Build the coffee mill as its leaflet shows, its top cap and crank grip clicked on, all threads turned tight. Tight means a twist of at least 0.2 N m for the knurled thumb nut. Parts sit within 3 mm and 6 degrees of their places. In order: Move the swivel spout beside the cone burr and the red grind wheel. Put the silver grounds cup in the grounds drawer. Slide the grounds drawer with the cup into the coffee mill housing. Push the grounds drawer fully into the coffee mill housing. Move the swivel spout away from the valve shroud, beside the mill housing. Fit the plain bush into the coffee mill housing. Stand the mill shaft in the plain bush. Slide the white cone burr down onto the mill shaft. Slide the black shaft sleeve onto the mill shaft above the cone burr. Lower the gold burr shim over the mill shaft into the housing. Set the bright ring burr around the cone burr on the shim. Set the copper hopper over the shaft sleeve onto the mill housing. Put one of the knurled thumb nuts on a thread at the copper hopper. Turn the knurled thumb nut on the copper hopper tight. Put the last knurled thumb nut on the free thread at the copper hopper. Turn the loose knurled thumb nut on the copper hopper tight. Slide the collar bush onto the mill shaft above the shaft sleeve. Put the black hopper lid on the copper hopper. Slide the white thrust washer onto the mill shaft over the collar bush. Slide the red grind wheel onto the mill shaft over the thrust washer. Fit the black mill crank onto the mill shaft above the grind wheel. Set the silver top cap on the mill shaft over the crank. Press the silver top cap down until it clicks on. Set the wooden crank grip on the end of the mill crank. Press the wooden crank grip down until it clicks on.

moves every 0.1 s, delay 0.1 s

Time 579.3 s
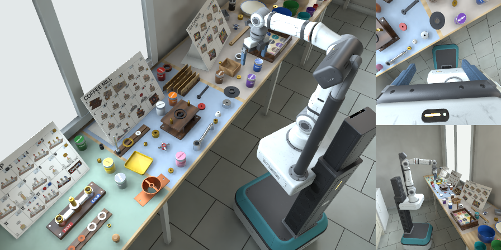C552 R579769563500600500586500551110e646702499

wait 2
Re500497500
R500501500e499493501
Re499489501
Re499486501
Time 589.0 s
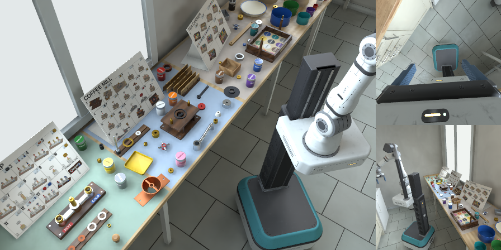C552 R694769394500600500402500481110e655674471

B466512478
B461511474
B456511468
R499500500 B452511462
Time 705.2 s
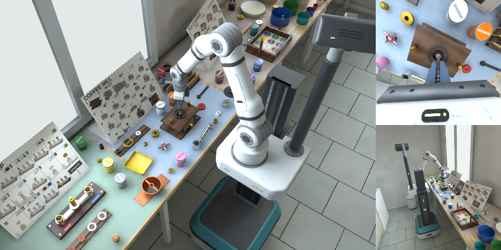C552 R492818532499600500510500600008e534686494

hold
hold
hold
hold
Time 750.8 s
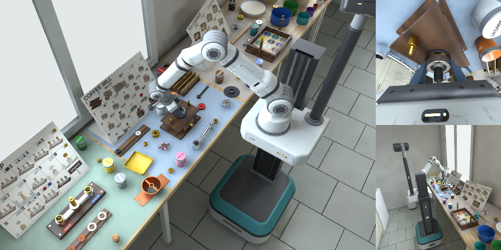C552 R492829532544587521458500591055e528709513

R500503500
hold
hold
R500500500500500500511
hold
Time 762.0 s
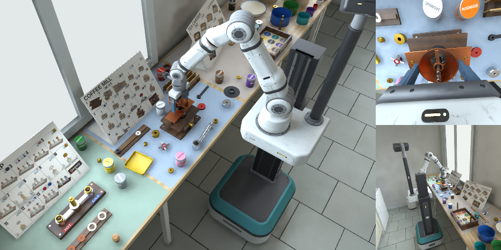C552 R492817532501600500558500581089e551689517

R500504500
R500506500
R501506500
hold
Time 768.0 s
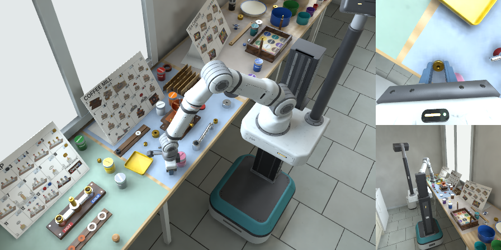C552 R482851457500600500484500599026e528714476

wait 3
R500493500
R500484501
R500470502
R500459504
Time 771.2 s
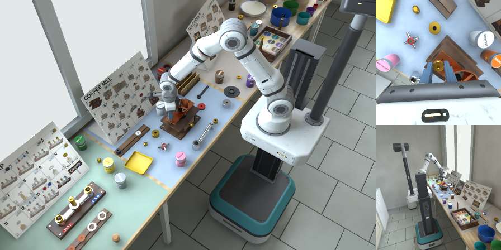C552 R481820517500600500483500599026e543694510

R500507500
R500507500
R500506500
R500505500
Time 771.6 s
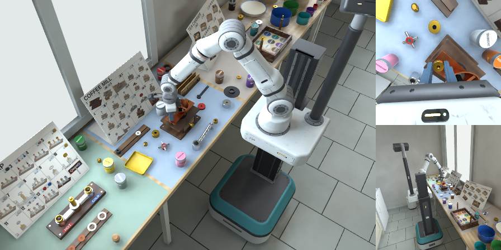C552 R481823517500600500483500599026e542695511

R500504500
hold
hold
hold
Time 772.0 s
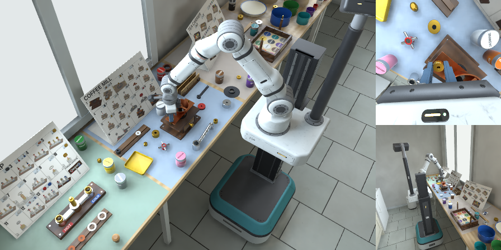C552 R481824517500600500483500599024e541695511

R501500500500500501490
R501501500500504501490
R501501500499522500490
R501502500499542499500
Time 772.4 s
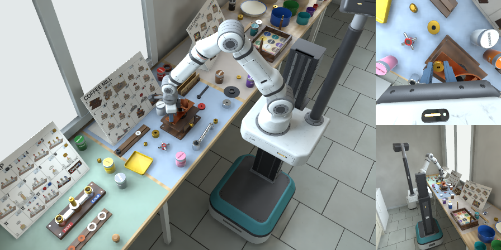C552 R481824517499600500488499599024e541695511

R501502500499553499500
R501501500500555500500
R501501500500556500500
R501502499500556500500
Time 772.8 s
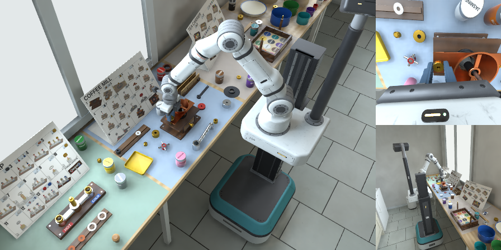C552 R481824517499600500565500576024e541695511

R501502499499556500500
R501502499499556500500
R501502499499556500500
R500502499500556499500
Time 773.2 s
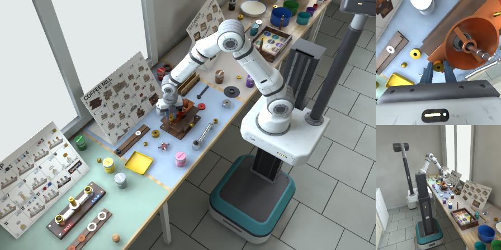C552 R481824517499600500600501508024e541695511

R500501499500556499500
R500501498499556500500
R500501498499556500500
R500501498499556500500
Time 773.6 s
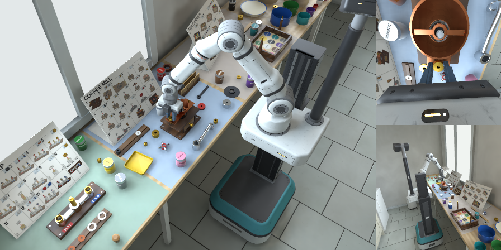C552 R481824517500600500576501435024e541695511

R500501499499556500500
R499501499499552500500
R499501499500534500500
R499501499500514500500
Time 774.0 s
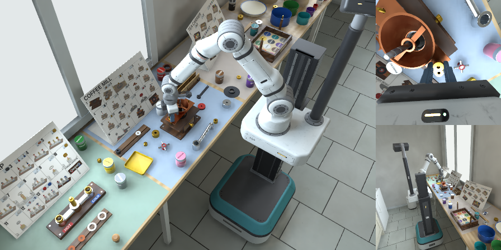C552 R482824517500600500520500402024e541695511

hold
hold
R499501499500500500510
R499501499500500500507
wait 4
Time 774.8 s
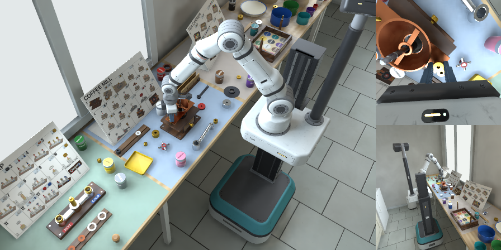C552 R482824517500600500517500402024e541695511

hold
hold
hold
R500499500
R499498500500489500500
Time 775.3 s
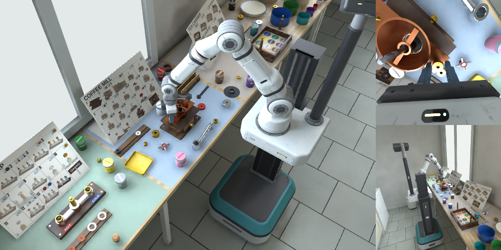C552 R481825517500600500517500402031e541695511

R500498500500468500500
R500498500500451500500
R500498500500445500500
R500497501500445500500
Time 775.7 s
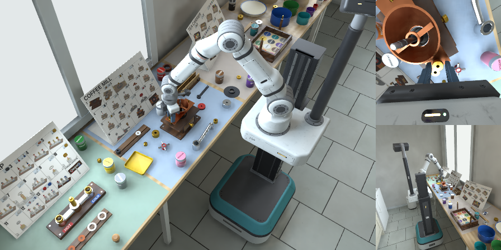C552 R481824516500600500561500421031e542695511

R500497501500445500500
R500497500500445500500
R500498500500445500500
R500498500500445500500
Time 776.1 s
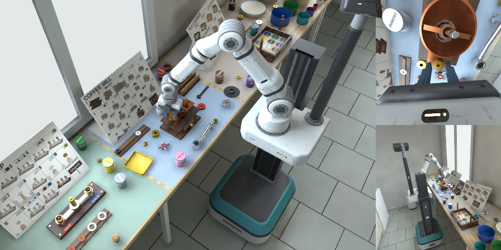C552 R481823517500600500597500478031e542695511

R500499500500445500500
R500500500500445500500
R500500500501445500500
R500500500501444500500
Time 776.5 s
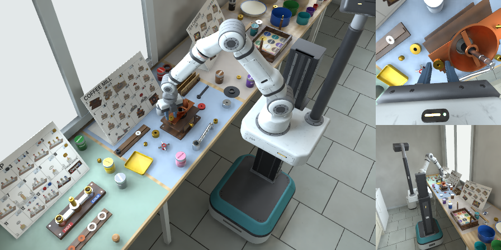C552 R481823517500600500585500553031e542695511

R500500500500444500500
R500500500500445500500
R500500500500445500500
R501500500500445500500
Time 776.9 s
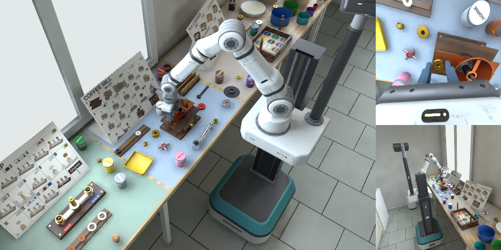C552 R481823517499600500522500598031e542695511

R500501500500445500500
R500502500501445500500
R500502500501445500500
R500502500500445500500
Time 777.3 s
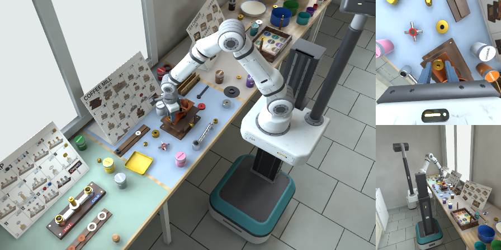C552 R481823517500600500439499579031e542695511

R500502500500445500500
R500502500500445500500
R500502500500444500500
R500502500500456500500
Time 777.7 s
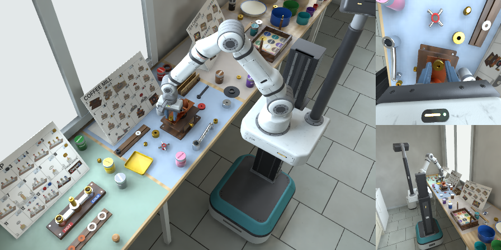C552 R481824517500600500403500523031e541695511

R500502500500477500500
hold
hold
hold
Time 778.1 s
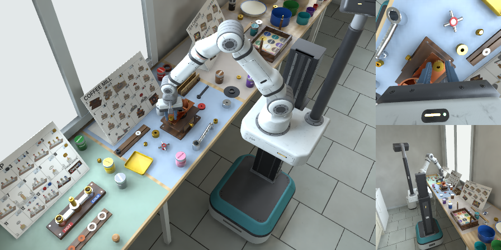C552 R481825517500600500402500482031e541696511

R500500500500501501485
hold
R500499500500500500500
hold
hold
